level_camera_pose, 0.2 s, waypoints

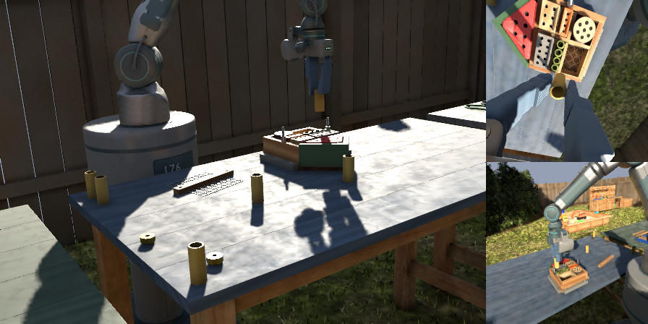R 200 242 1572, 0 100 0, -55 0 83, 27. Base. Camera 1191, -1 28 96, 100 5 0
R550560643500600500445500583027 B500500500

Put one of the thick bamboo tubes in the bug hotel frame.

R545571644500600500445500583000
